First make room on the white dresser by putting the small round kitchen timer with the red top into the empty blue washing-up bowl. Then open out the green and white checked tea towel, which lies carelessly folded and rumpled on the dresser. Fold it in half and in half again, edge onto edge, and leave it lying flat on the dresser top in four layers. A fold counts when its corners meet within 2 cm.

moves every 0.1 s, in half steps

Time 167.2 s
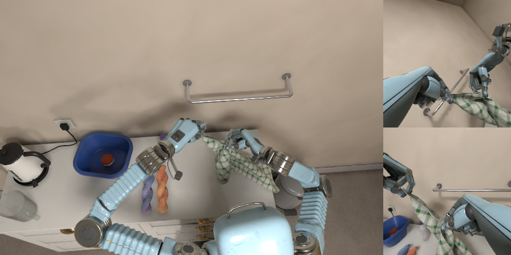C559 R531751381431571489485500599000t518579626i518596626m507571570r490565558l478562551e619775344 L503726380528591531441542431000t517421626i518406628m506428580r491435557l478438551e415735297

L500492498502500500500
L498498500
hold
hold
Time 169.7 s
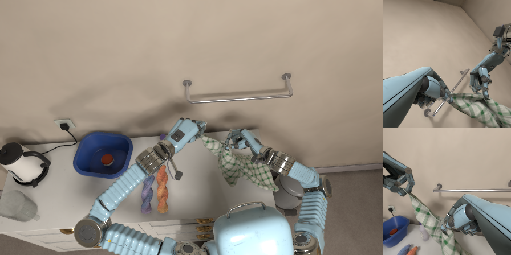C559 R531751381431571489485500599000t518578626i518596626m507571570r490565558l478562551e620776343 L502726380528591531441542431000t517421626i518406628m506428580r491435557l478438551e415735297

Rt498494501i499510502m500498505r500499505l502498507
Rt499487502i498522502m501497508r500497510l502498510
Rt499485501i498524501m501498508r500499510
Rt499486501i499515500r500500507l501500505
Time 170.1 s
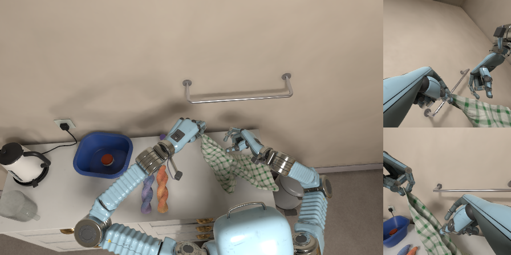C559 R531751381431571490485500599007t517568628i516615628m507568577r491563567l479560560e620776343 L502726380528591531441542431000t517421626i518406628m506428580r491435557l478438551e415735297

Rt499488500i500505499m500501503r500500503
Rt499496500m499501503r500500503l501500502
Rt500499499i500499500
Rt500506498
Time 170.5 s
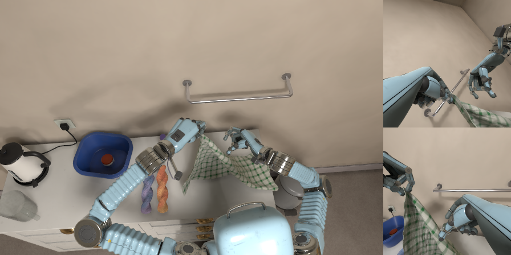C559 R531751381431571490485500599022t516557628i516620627m507570581r491563571l480560563e620776343 L502726380528591531441542431000t517421626i518406628m506428580r491435557l478438551e415735297

Rt500502499
hold
hold
hold
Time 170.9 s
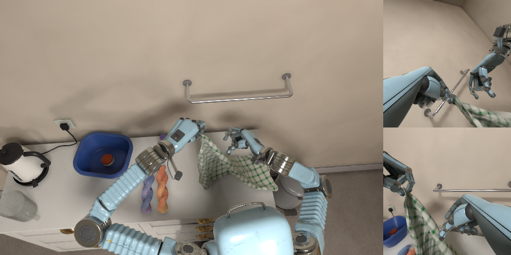C559 R531751381431571490485500599020t517558628i516619627m506570581r491563572l480560563e620776343 L502726380528591531441542431000t517421626i518406628m506428580r491435557l478438551e415735297

hold
hold
R510496500t499498500i500503500
R524492501 L500496498
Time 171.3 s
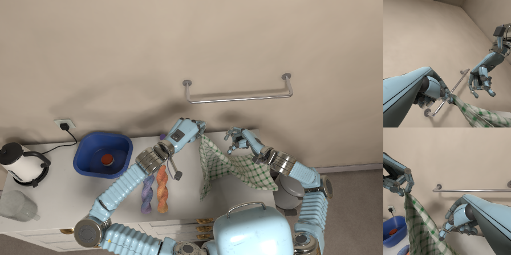C559 R532751381431571490485500599022t517557628i516621627m506570581r491563572l480560563e620776343 L502726380528591531441542431000t517421626i518406628m506428580r491435557l478438551e415735297

R542486503 L502486498502498500500
R559484503 L506472499504496501500
R565494504498498508500 L510448500505492497500
R562510505497496514500 L513424499507488495500
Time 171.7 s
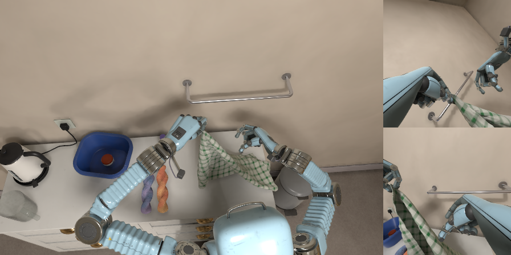C559 R543749382429570489484500599023t516556628i516622627m506569582r491563572l480560563e628777337 L503720380528590534443544430000t517421626i518406628m506428580r491435557l478438551e416732300

R556528504496496520500 L516410500509486496500
R549540502494496525500 L516402500509486496500
R544548504494496527500 L516400500510486494500
R544550504494496527500 L516400500510486494500
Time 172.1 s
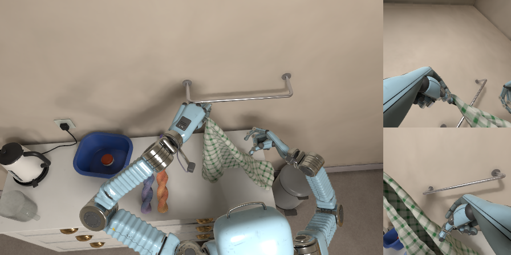C559 R555757383417553483481500598023t516556628i516622627m506569582r491563572l480560563e633792322 L507696381527586544454551428000t517421626i518406628m506428580r491435557l478438551e422724308

R544548504494494527500 L516402500511486494500
R544548504494494525500 L517402498511486494500
R540546503494496525500 L516402500510484494500
R536542502495496523500 L516402500510484494500
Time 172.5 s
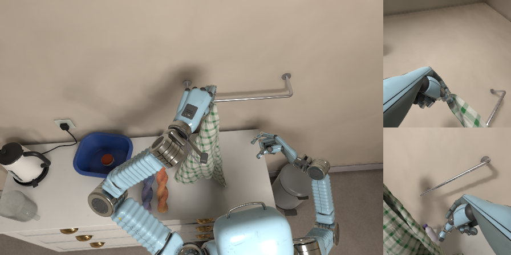C559 R563765383410537479477500597023t516556628i516622627m506569582r491563572l480560563e630804306 L510677381526582551463557427000t517421626i518406628m506429580r491435557l478438551e431713317

R528532502497498516500 L516408500511486494500e541444517
R518520502498498510500 L515418499511488496500
R506510499 L509438498507492495500
R500504500498500502500 L504464499505494497500
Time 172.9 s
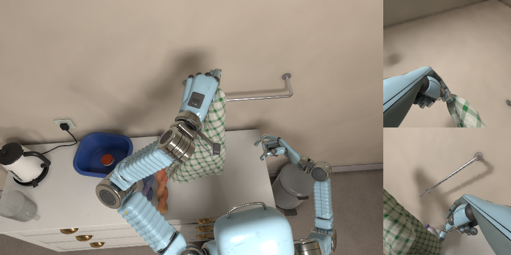C559 R567770383407529476475500597023t516556628i516622627m506569582r491563572l480560563e628808301 L513659381524578558471563428000t517421626i518406628m506429580r491435557l478438551e439702320

L502484500
L500494500
hold
hold
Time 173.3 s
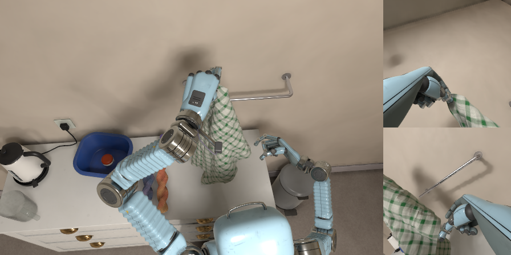C559 R567770383407528476476500597023t516556628i516622627m506569582r491563572l480560563e628808301 L514657382523577559473564428000t517421626i518406628m506429580r491435557l478438551e441701320

hold
hold
hold
hold
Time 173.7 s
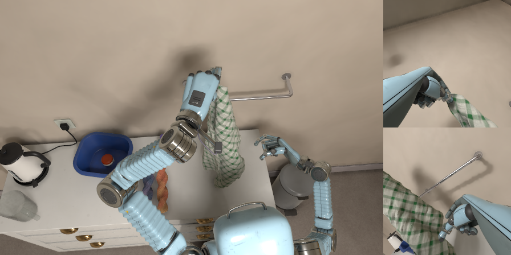C559 R567770383407528476476500597023t516556628i516622627m506569582r491563572l480560563e628808301 L514657382523577560473564428000t517421626i518406628m506429580r491435557l478438551e440701320

hold
hold
hold
hold
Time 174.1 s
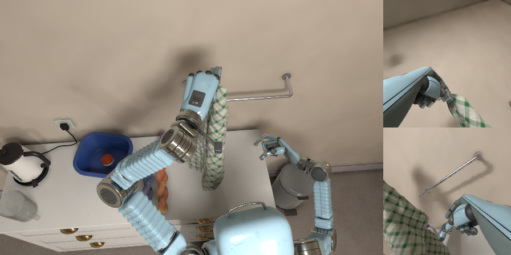C559 R567770383407528476476500597023t516556628i516622627m506569582r491563572l480560563e628808301 L514657382523577559473564428000t517421626i518406628m506429580r491435557l478438551e440701320

hold
hold
hold
hold
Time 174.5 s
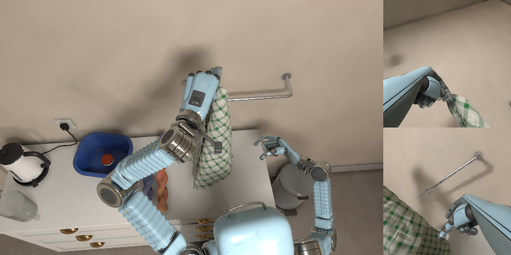C559 R567770383407528476476500597023t516556628i516622627m506569582r491563572l480560563e628808301 L514657382523577559473564428000t517421626i518406628m506429580r491435557l478438551e440701320

hold
hold
hold
hold
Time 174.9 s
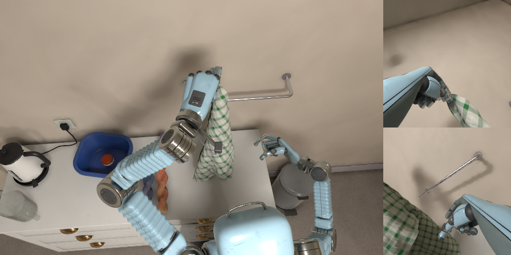C559 R567770383407528476476500597023t516556628i516622627m506569582r491563572l480560563e628808301 L514657382523577559473564428000t517421626i518406628m506429580r491435557l478438551e440701320

hold
hold
hold
hold
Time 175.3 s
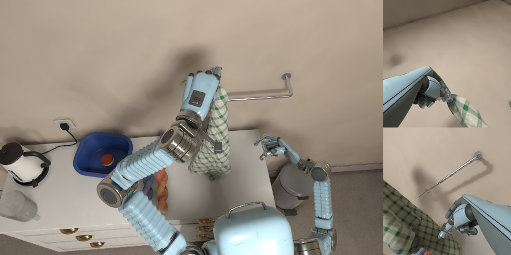C559 R567770383407528476476500597023t516556628i516622627m506569582r491563572l480560563e628808301 L514657382523577559473564428000t517421626i518406628m506429580r491435557l478438551e440701320

hold
hold
hold
hold
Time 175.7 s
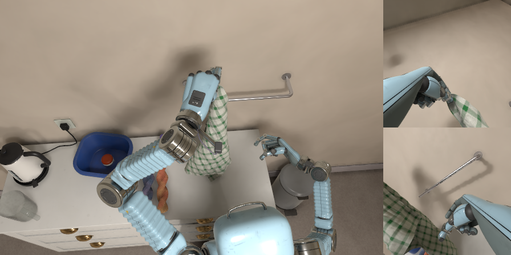C559 R567770383407528476476500597023t516556628i516622627m506569582r491563572l480560563e628808301 L514657382523577559473564428000t517421626i518406628m506429580r491435557l478438551e440701320

hold
hold
hold
hold
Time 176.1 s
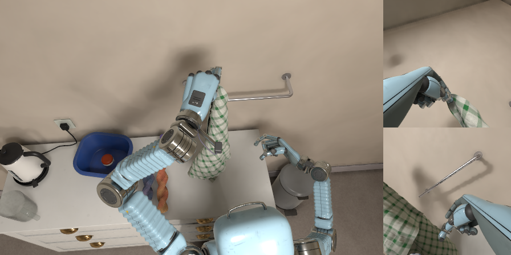C559 R567770383407528476476500597023t516556628i516622627m506569582r491563572l480560563e628808301 L514657382523577559473564428000t517421626i518406628m506429580r491435557l478438551e440701320

hold
hold
hold
hold
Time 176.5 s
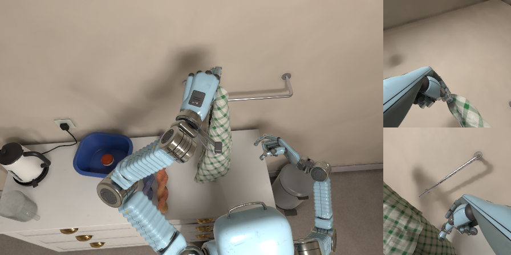C559 R567770383407528476476500597023t516556628i516622627m506569582r491563572l480560563e628808301 L514657382523577559473564428000t517421626i518406628m506429580r491435557l478438551e440701320

hold
hold
hold
hold
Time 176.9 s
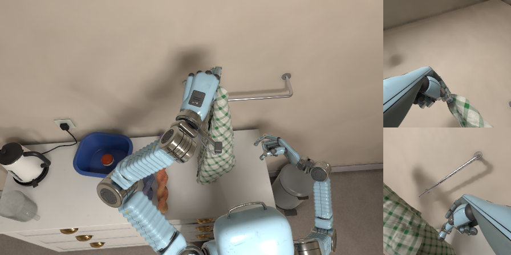C559 R567770383407528476476500597023t516556628i516622627m506569582r491563572l480560563e628808301 L514657382523577559473564428000t517421626i518406628m506429580r491435557l478438551e440701320

hold
hold
hold
hold
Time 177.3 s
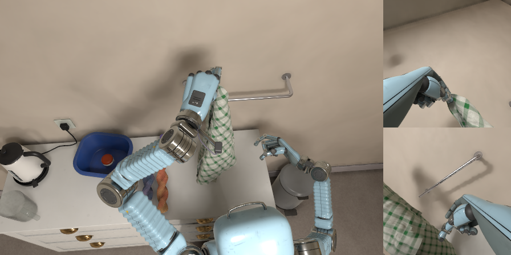C559 R567770383407528476476500597023t516556628i516622627m506569582r491563572l480560563e628808301 L514657382523577559473564428000t517421626i518406628m506429580r491435557l478438551e440701320

hold
hold
hold
hold
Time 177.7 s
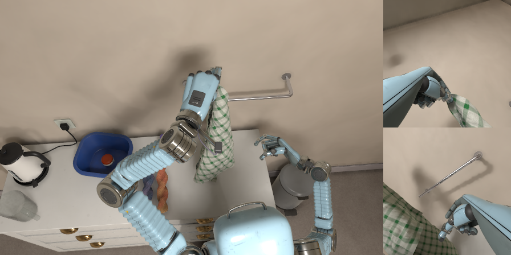C559 R567770383407528476476500597023t516556628i516622627m506569582r491563572l480560563e628808301 L514657382523577559473564428000t517421626i518406628m506429580r491435557l478438551e440701320

hold
hold
hold
hold
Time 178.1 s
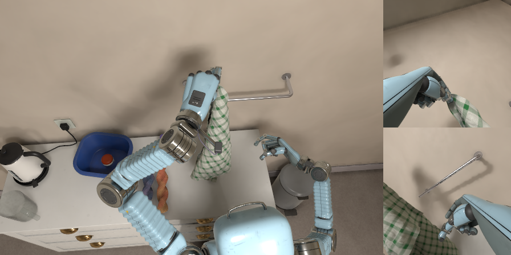C559 R567770383407528476476500597023t516556628i516622627m506569582r491563572l480560563e628808301 L514657382523577559473564428000t517421626i518406628m506429580r491435557l478438551e440701320

hold
hold
hold
hold
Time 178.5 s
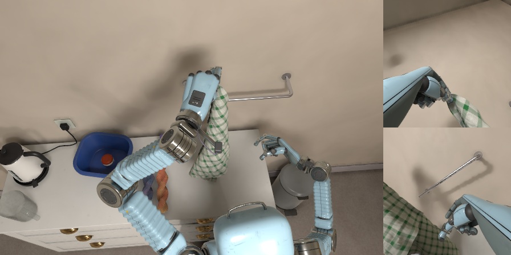C559 R567770383407528476476500597023t516556628i516622627m506569582r491563572l480560563e628808301 L514657382523577559473564428000t517421626i518406628m506429580r491435557l478438551e440701320

hold
hold
hold
hold
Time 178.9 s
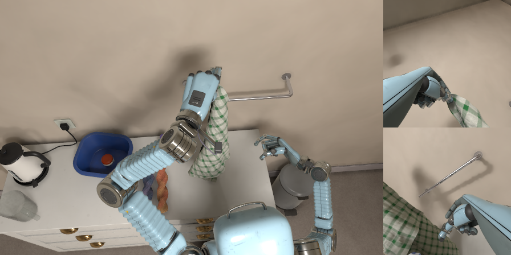C559 R567770383407528476476500597023t516556628i516622627m506569582r491563572l480560563e628808301 L514657382523577559473564428000t517421626i518406628m506429580r491435557l478438551e440701320

hold
hold
hold
hold
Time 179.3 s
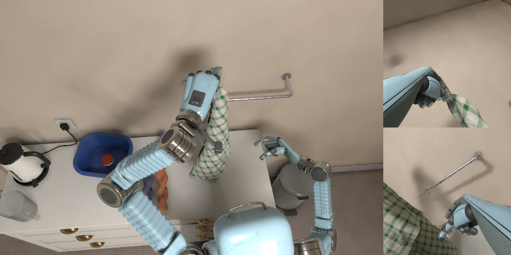C559 R567770383407528476476500597023t516556628i516622627m506569582r491563572l480560563e628808301 L514657382523577559473564428000t517421626i518406628m506429580r491435557l478438551e440701320

hold
hold
hold
hold
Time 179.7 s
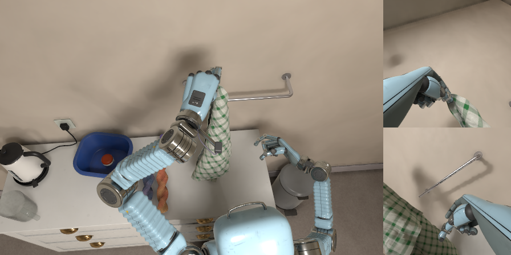C559 R567770383407528476476500597023t516556628i516622627m506569582r491563572l480560563e628808301 L514657382523577559473564428000t517421626i518406628m506429580r491435557l478438551e440701320

hold
hold
hold
hold
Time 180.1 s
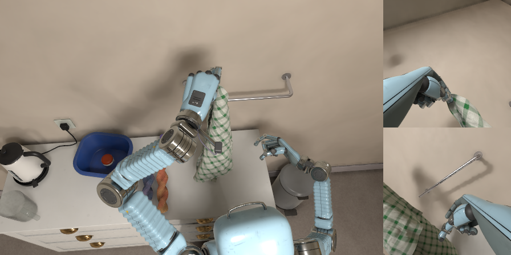C559 R567770383407528476476500597023t516556628i516622627m506569582r491563572l480560563e628808301 L514657382523577559473564428000t517421626i518406628m506429580r491435557l478438551e440701320

hold
hold
hold
hold
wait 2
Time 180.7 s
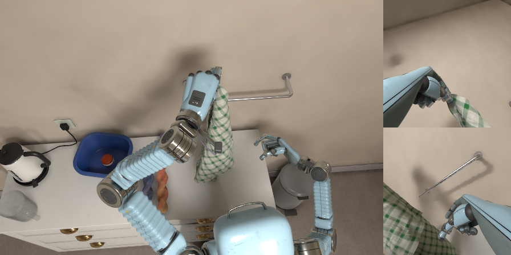C559 R567770383407528476476500597023t516556628i516622627m506569582r491563572l480560563e628808301 L514657382523577559473564428000t517421626i518406628m506429580r491435557l478438551e440701320

hold
hold
hold
hold
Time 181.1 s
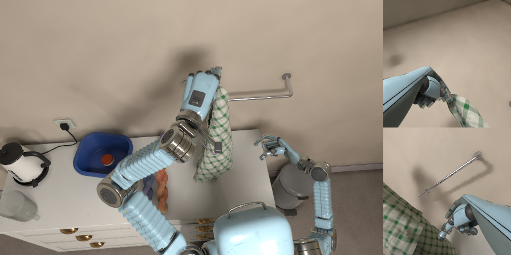C559 R567770383407528476476500597023t516556628i516622627m506569582r491563572l480560563e628808301 L514657382523577559473564428000t517421626i518406628m506429580r491435557l478438551e440701320

hold
hold
hold
hold
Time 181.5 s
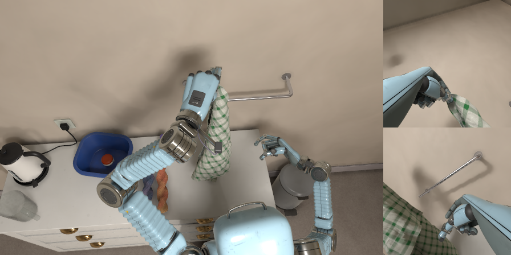C559 R567770383407528476476500597023t516556628i516622627m506569582r491563572l480560563e628808301 L514657382523577559473564428000t517421626i518406628m506429580r491435557l478438551e440701320

hold
hold
hold
hold
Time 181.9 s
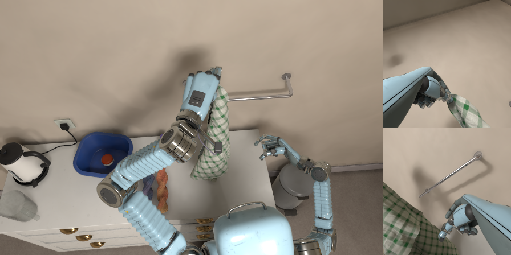C559 R567770383407528476476500597023t516556628i516622627m506569582r491563572l480560563e628808301 L514657382523577559473564428000t517421626i518406628m506429580r491435557l478438551e440701320

hold
hold
hold
hold
R497500503500496500500 L498500498500504500500
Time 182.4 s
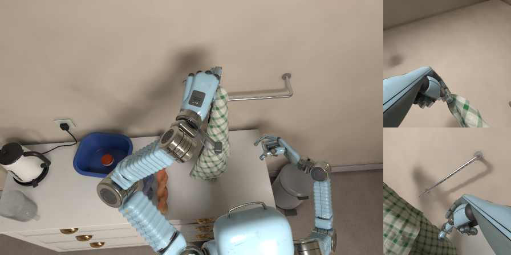C559 R567770383407528476476500597023t516556628i516622627m506569582r491563572l480560563e628808301 L514657382523577559473564428000t517421626i518406628m506429580r491435557l478438551e440701320

R496500509500492500500 L499500496500510500500
R493502515500490500500 L497500493500516500500
R492502517500488500500 L498498491500522500500
R492502517500486500500 L496498489500526498500
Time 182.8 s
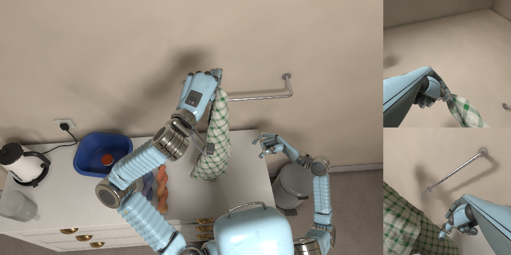C559 R566771385409528471470500595023t516556628i516622627m506569582r491563572l480560563e627806306 L514657381528577557466564431000t517421626i518406628m506429580r491435557l478438551e438704320

R492502517500488498500 L497500487500528498500
R492502519500488500500 L498500489500528500500
R492502517500488500500 L498500489500528500500
R492504517500488500500 L498500489500528500500
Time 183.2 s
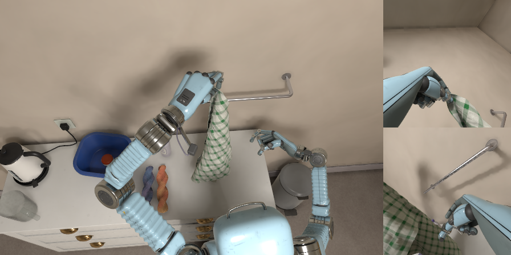C559 R564771389413528461459500591023t516556628i516622627m506569582r491563572l480560563e626803312 L514657378541577549451564441000t517421626i518406628m506429580r491435557l478438551e436709322

R492502517500488500500 L498500489500526500500
R492502517500488500500 L498498489500526500500
R492502517500488500500 L498500489500528500500
R492502519500488500500 L500500490498528500500
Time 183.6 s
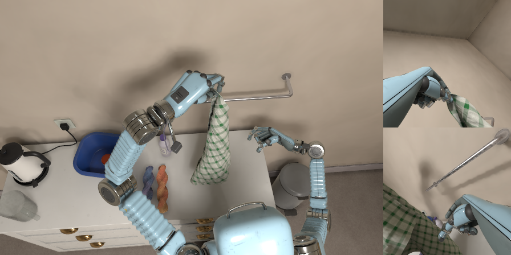C559 R563772392416528453451501587023t516556628i516622627m506569582r491563572l480560563e624801319 L514657375549577541441564451000t517421626i518406628m506429580r491435557l478438551e437713325

R490502516500488498500 L500500490498528500500
R492504517500488498500 L498500489500526500500
R492502517502488500500 L498500489500526500500
R490502516500488500500 L500500490500528500500
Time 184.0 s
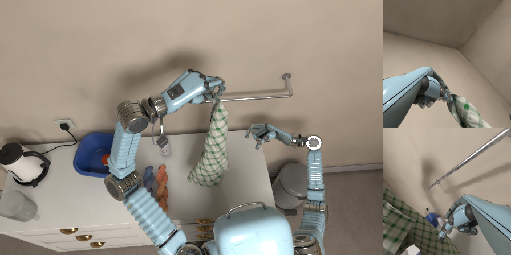C559 R561773396422529444442500581023t516556628i516622627m506569582r491563572l480560563e622797326 L514658372557577528431564465000t517421626i518406628m506429580r491435557l478438551e441716330

R492502517500488500500 L500500490500528500500
R492502517500488500500 L500500490500526500500
R490502516500488500500 L500498490500526500500
R490502516500488500500 L500500492500526500500
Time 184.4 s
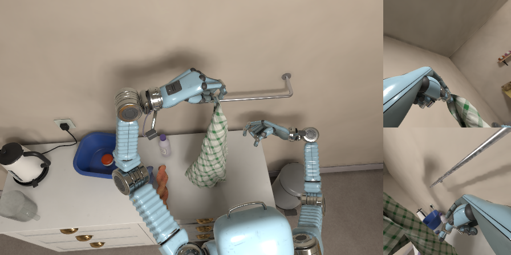C559 R559773400428528437434500575023t516556628i516622627m506569582r491563572l480560563e618792333 L514658370562577516426564480000t517421626i518406628m506429580r491435557l478438551e446716334

R492502517500488500500 L501502494500526502500
R493502513500488498500 L501504494500518502500
R496502509500492498500 L502506492500510500500
R497500505500496500500 L500512490500506500500
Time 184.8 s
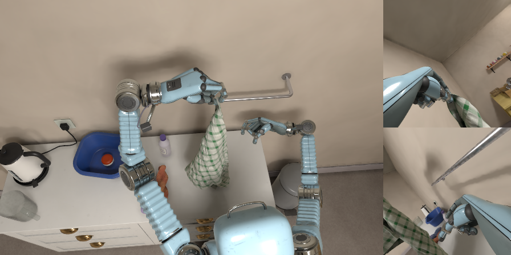C559 R558774403433528431429500570023t516556628i516622627m506569582r491563572l480560563e615787339 L514659368563577508424564490000t517421626i518406628m506429580r491435557l478438551e450716337

L500518490e486516497
L499520494
L499520494
L500518492
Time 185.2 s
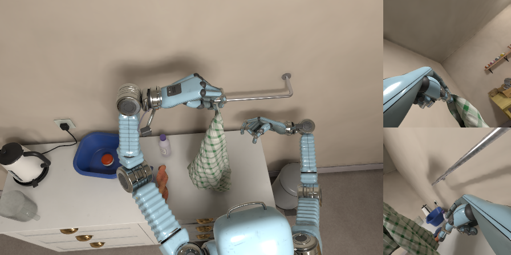C559 R558774403434528431428500569023t516556628i516622627m506569582r491563572l480560563e615787339 L514663366564577507423564492000t517421626i518406628m506429580r491435557l478438551e448720337

L501516494
hold
hold
hold
